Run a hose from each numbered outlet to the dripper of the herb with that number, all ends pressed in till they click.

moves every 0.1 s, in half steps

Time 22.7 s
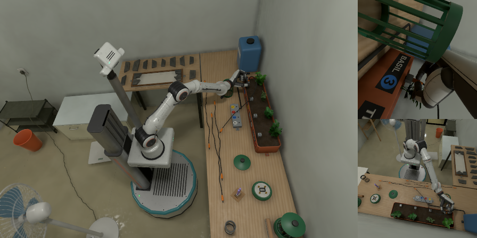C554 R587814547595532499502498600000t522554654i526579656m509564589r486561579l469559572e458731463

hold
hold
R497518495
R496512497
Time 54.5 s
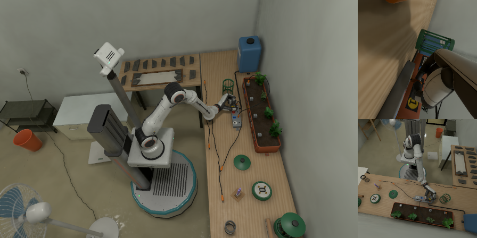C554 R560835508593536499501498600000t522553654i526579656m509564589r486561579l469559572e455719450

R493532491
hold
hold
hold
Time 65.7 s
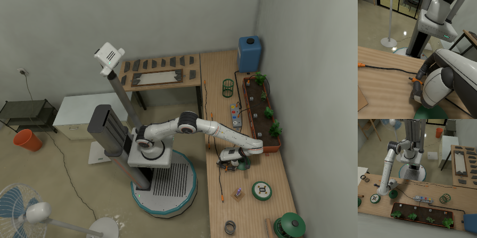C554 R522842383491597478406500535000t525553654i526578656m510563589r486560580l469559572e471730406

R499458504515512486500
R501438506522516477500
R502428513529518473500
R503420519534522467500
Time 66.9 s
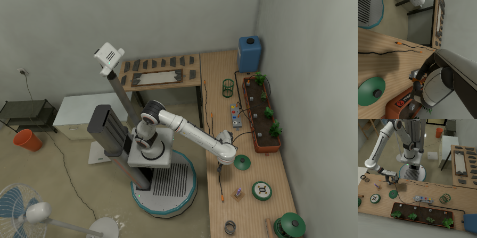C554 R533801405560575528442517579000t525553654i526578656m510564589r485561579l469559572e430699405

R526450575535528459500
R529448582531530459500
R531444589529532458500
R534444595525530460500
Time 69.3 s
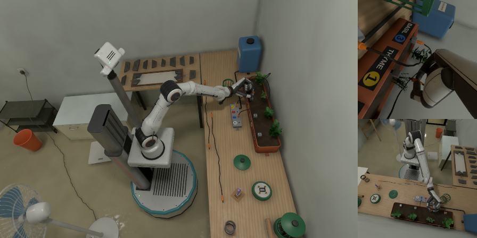C554 R587805508591533474528500596000t525553654i526578656m510564589r485561579l469559572e451715450

hold
hold
hold
Rt503525486i505476485
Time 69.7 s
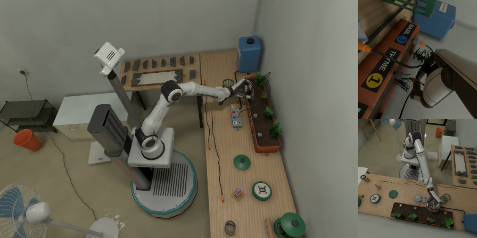C554 R587806508591534474527500596000t525553654i526578656m510564589r485561579l469559572e451715450

hold
hold
R498496498
hold
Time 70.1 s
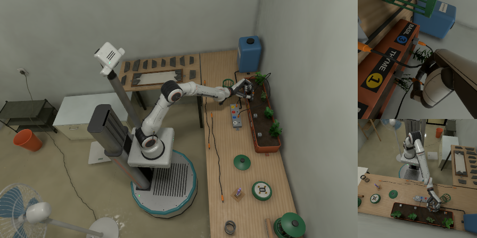C554 R587806508591534474527500596000t525553654i526578656m510564589r485561579l469559572e451715450

hold
hold
hold
hold
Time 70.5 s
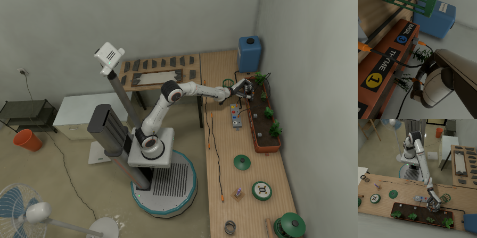C554 R587806508591534474527500596000t525553654i526578656m510564589r485561579l469559572e451715450

hold
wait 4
R499510496502500500500
R499520494504500501500
R499522494
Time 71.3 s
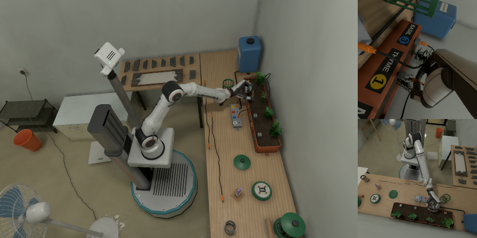C554 R587808507590535475527499596000t525553654i526578656m510564589r485561579l469559572e452716450

R498516498
R496512499
R496506499
R494504499
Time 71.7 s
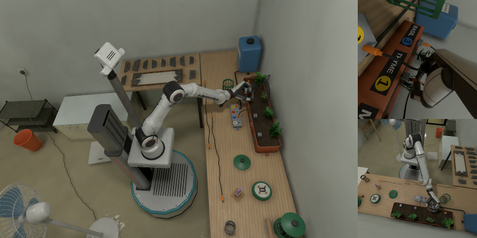C554 R587811507590534475527498596000t525553654i526578656m510564589r485561579l469559572e453718451

R492504499
R490504498
R490506498
R488506500
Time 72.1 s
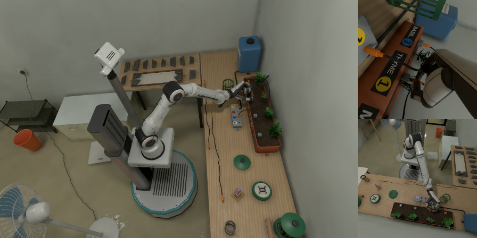C554 R586812508591534475527498596000t525553654i526578656m510564589r485561579l469559572e453717451

R488508500
Rt504526485i505475484
hold
hold
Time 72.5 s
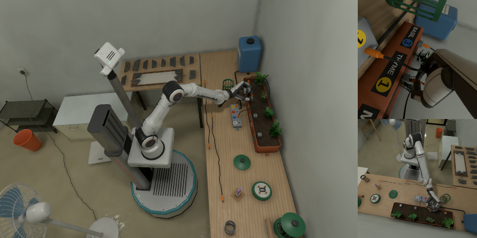C554 R586812508591534475527498596000t524553655i526579657m510564589r485561579l469559572e453717451

hold
hold
R492512497
R493518495
R495522495
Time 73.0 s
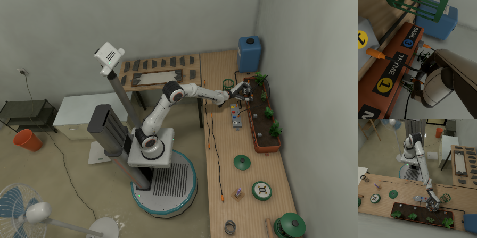C554 R586812508591534475527498596000t524554655i526579657m510564589r485561579l469559572e453718452

R495522493
R495522493
R495528493
R495532491500502502500
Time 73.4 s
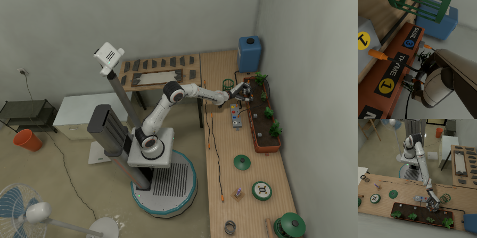C554 R586814508591533475527498596000t523554655i526579657m510564589r485561579l469559572e454718452

R495532491
R495532491
hold
hold
hold
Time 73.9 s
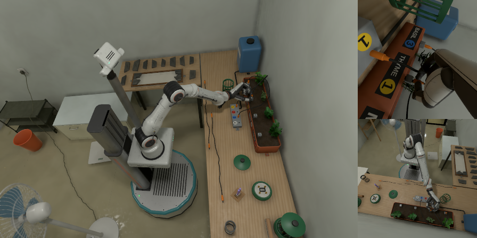C554 R585814508591533475528497596000t521554654i526579657m510564589r485561579l469559572e454719452

R496532487504500503500
R498534486508500501500
R500534488495500503500
R498530489483502507500
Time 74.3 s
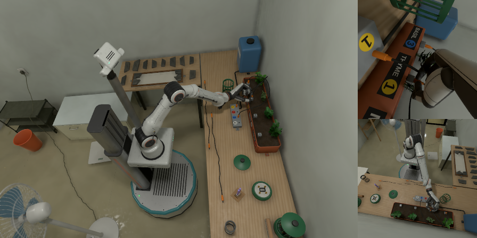C554 R586815507591533475527498596000t521554654i526579657m510564589r485561579l469559572e455719452

R498530489489502506500
R498530487504500503500
hold
hold
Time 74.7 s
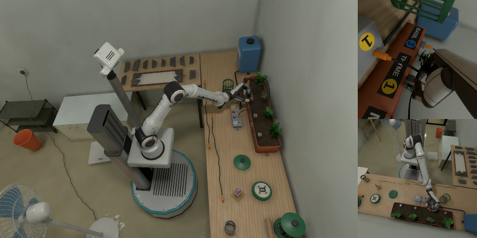C554 R586815507591533476527497596000t521554654i526579657m510564589r485561579l469559572e455719452

hold
R497522491
R499514494
R499508496
R498502498
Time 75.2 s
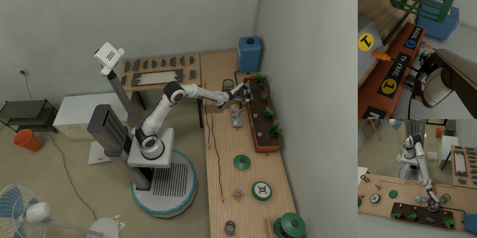C554 R586815507591534475527498596000t522554654i526579657m510564589r485561579l469559572e454719452

hold
Ri505473482
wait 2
R499502496
R499498496
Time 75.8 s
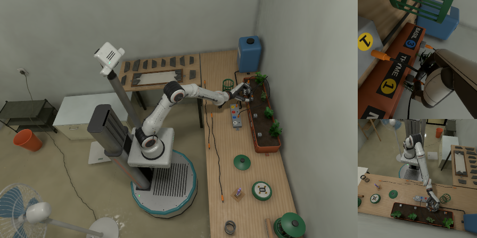C554 R586815508591534475527498596000t522554654i527579657m510564589r485561579l469559572e454719452

hold
R499496496
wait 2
Rt505523487i504476485m500500501r500500501l500500501
Rt504511493i502489492m499499507r501497504l501500504
Rt502496499i499504497m499498512r500498507l501497509
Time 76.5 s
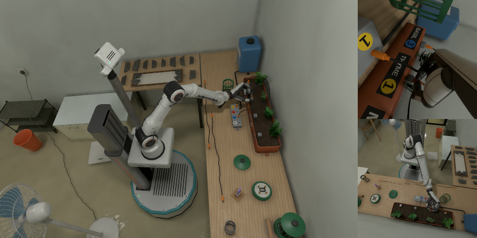C554 R586815508590534475527498596000t523554655i527579657m509563591r486560581l469559573e454719452

Rt501491501i498509499m499501511r500497512l501497510
R496496497t501490501i498510500m500502506
Rm500500503r500499506l501499504
Rt500498500i499502501m500499502
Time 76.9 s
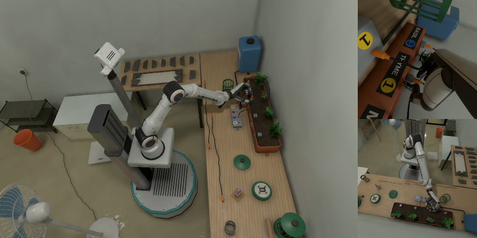C554 R586815507590535475528498596010t525544655i525589656m509564602r486557593l469556584e454718452

Ri500499500m500499502
R490492500t500501500m500499502
R473482505
R460460509
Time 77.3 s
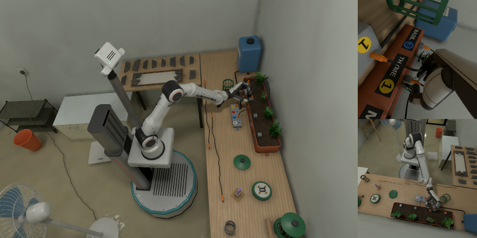C554 R582812508590535475527498596009t524545655i525589657m509562605r486557594l470555584e452717452

R460434509
R468412507506502501500
R475392504516506501500
R474386500528510505500
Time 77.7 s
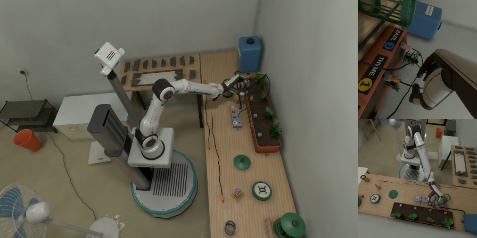C554 R576793510590537476530490595009t524545655i525589657m509562605r486557594l470555584e441708447

R466386494537512508500
R448412485542512515500
R424460471543514524500
R409500462542516529500
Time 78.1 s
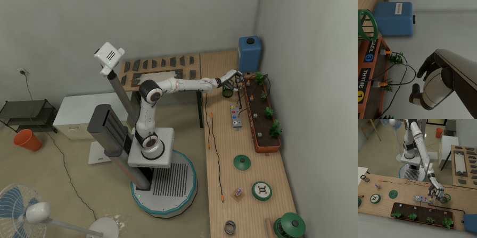C554 R562779506581556482542466584009t524545655i525589657m509562605r486557594l470555584e426698438

R409526460539516533500
R418540459537518535500
R422550460536520537500
R425552463534522536500
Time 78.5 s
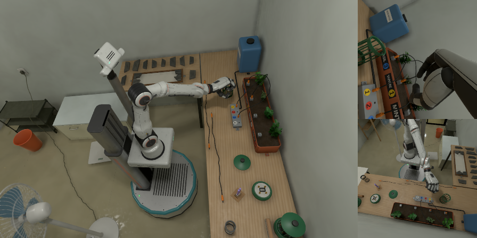C554 R545787500565576491559458569009t524545655i525589656m509562605r486557594l470555584e414694430

R427554463534524538500
R429556463534524538500
R429562463532526536500
R433570466530528538500
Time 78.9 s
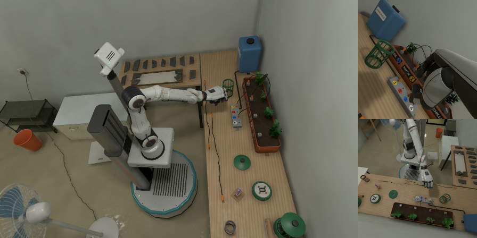C554 R527800494542591504581461545009t524545655i525589656m509562605r486557594l470555584e407693425

R440578469528528539500
R450590471526530539500
R459598477521530540500
R469596482516528537500
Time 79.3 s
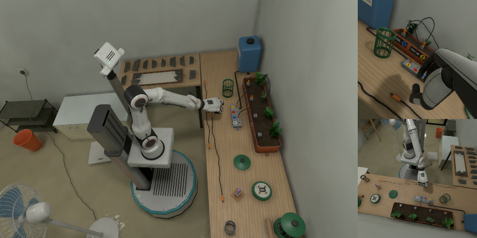C554 R514822489513597519598484515009t524545655i525589656m509562605r486557594l470555584e410693426

R478588484511524530500
R482574487508520524500
R488554490505514517500
R491530494501506508500
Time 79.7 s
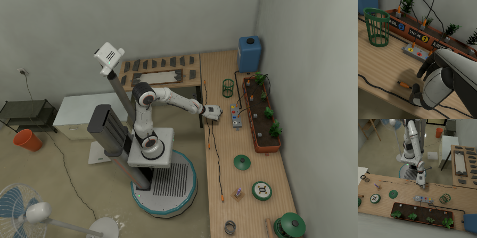C554 R509836487500597524600500501009t524545655i525589656m509562605r486557594l470555584e419695432

R495514495499502504500
R498500498
hold
hold
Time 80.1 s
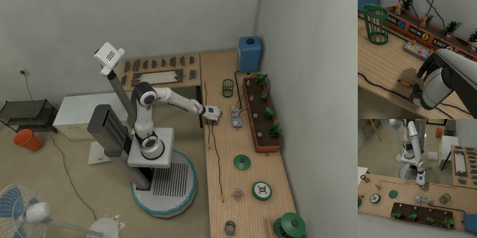C554 R509837487499597523600501501009t524545655i525589656m509562605r486557594l470555584e420696432

hold
hold
R500500498
hold
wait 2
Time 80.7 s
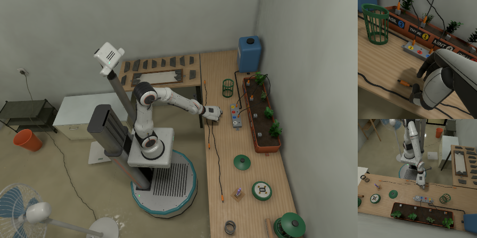C554 R509837487499597523600501501009t524545655i525589656m509562605r486557594l470555584e421696432

R497512516
R495526532500498498500
R494532534
R496528524
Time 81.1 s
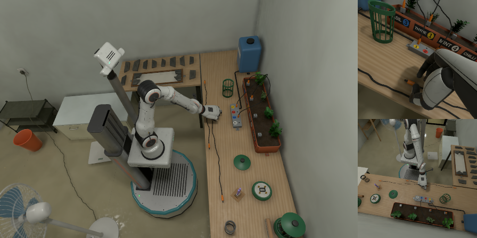C554 R509843493500597523600500502009t524545655i525589656m509562605r486557594l470555584e425698437

R498524512
R499518504
R510510500
R518504499500504500500
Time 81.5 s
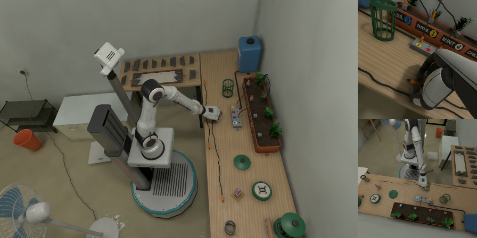C554 R510847494500597523600500502009t524545655i525589656m509562605r486557594l470555584e429700440

R513506498
R500508498
R496506499
R496502499
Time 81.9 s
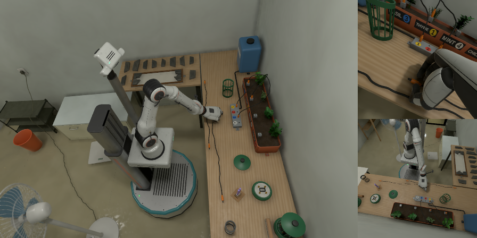C554 R511848494500597523600500500009t524545655i525589656m509562605r486557594l470555584e431701441

hold
hold
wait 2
R498498498t500502500i500497500
Rt500504500i500495500
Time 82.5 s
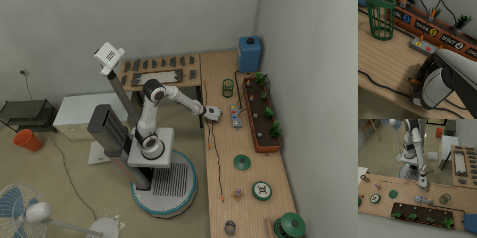C554 R511848494500597523600500500007t525546655i525588657m509562605r486557594l470555584e431701441

hold
Rt500503500i501495500
Rt500502500i501495500
Rt500503500i501495500
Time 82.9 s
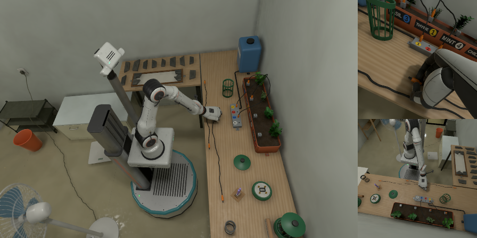C554 R511848494500597523600500500001t525549655i526582657m509562605r486557594l470555584e431701441

Rt500503500i500495500
Rt500499500i500499500
Rt501508496i502491495m500500498r500501498l500500499
Rt502518491i503483489m500500495r500500496l501500496
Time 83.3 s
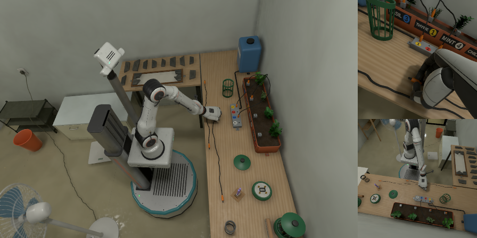C554 R511848494500597523600500500000t525551654i527579656m509562604r486557592l470556584e431701441

Rt503525486i504477484r500500496
R498490498i505479486m500500495r500500496l501501496
R498480498t504524487i505477486m500500496r500500496l501501496
R500470498m500500496r500501496
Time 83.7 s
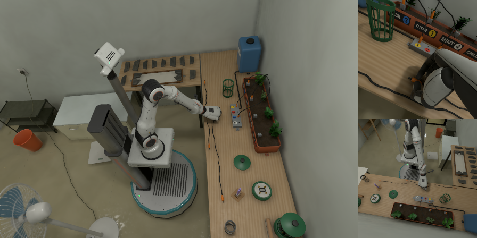C554 R511846494500597523600500500000t524553654i526578656m509562597r486557587l470556578e429700440

R500468500m500500496r500501496l500501497
R498478500m500500496r500501496l500501497
Rm500500496r500501496l500501497
R498500498m500501496l500501497
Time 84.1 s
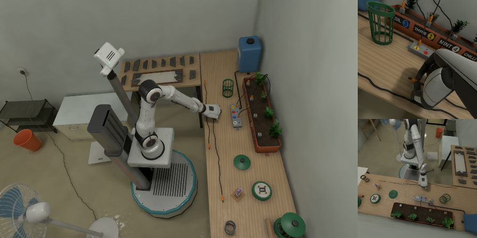C554 R511842494500597523600500500000t524553654i526578656m509562592r486558582l470558574e426698438

Rm500501497r499502498
R500498500
R499490508m500501498r499502498l500501499
R499484516
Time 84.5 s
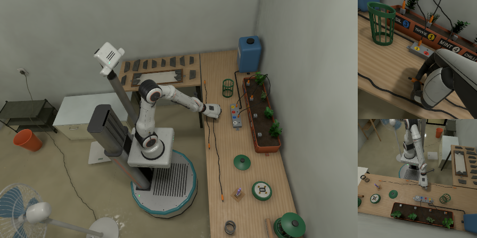C554 R511841496500597523600500500000t524553654i526578656m509563589r486560580l469559573e426698438

R500476526
R500472535
R501464543
R501458551
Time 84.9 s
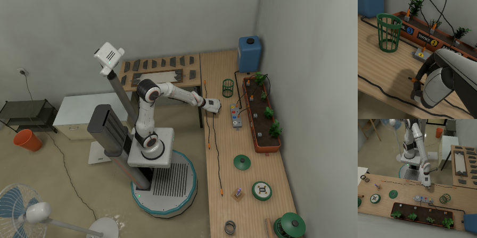C554 R511835504500597523600500500000t524553654i526578656m509564589r486560580l469559572e424698439

R502452559500498498500
R505446566499494496500
R509440566493480485500
R515438557484466473500
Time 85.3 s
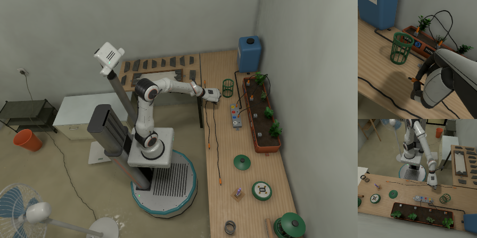C554 R513824517504598520600494507000t524553654i526578656m509564589r486560580l469559572e421697441

R530438525477464466500
R547444488474470463500
R552456458470472464500
R548468443465474466500
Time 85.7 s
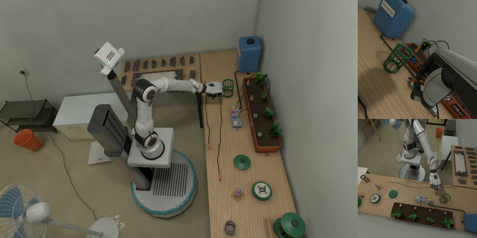C554 R525812514530596500588473539000t524553654i526578656m509564589r486560580l469559572e419697439

R545478437463474465500
R541484438463474467500
R539486438461474467500
R539486436461474469500
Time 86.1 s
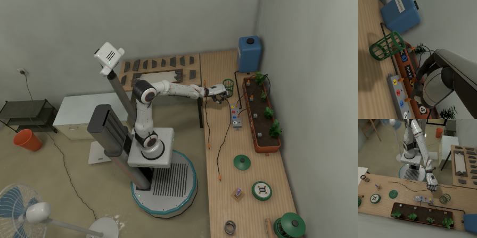C554 R535808500553583482570468564000t524553654i526578656m509564589r486560580l469559572e419696436

R542486434461474469500
R546486433459474469500
R550488432458474471500
R557490431458476471500
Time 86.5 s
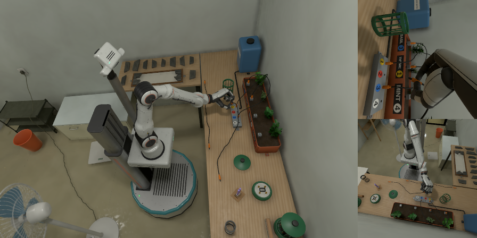C554 R546804487572564473551476582000t524553654i526578656m509564589r486560580l469559572e421696433

R571494431458476471500
R584498437462476473500
R594504447467478478500
R603508457473482481500
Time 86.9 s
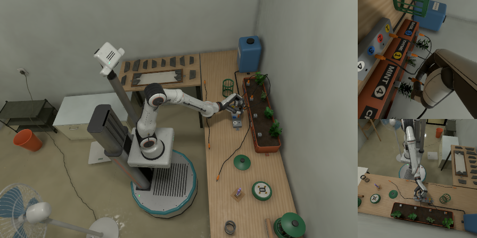C554 R567803472588538473531496595000t524553654i526578656m509564589r486560580l469559572e433700432

R596510470484490489500
R581510479495496495500
R559506490
R542504493
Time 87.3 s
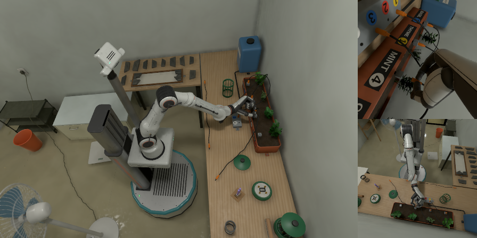C554 R584806468591534474527500596000t524553654i526578656m509564589r486560580l469559572e446706433

R519500497
hold
hold
hold
hold
